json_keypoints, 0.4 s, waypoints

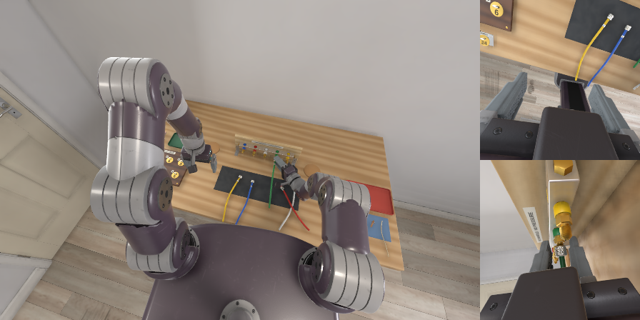R 589 -98 77, 79 59 -15, -3 -21 -98, 28. L 379 220 281, 0 0 -100, 0 -100 0, 94. Camera 12 11 942, 54 8 -84, 15 -99 0
{"right": {"points": [493.8, -168.6, 94.4, 589.8, -92.8, 100.0, 588.3, -102.7, 53.1]}, "left": {"points": [379.0, 220.0, 401.5, 378.7, 163.0, 281.5, 378.8, 277.0, 281.4]}}

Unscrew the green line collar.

{"right": {"points": [493.7, -168.8, 93.5, 589.3, -95.9, 86.1, 588.8, -100.0, 66.6]}, "left": {"points": [379.0, 219.9, 401.5, 378.8, 162.9, 281.5, 379.0, 276.9, 281.5]}}
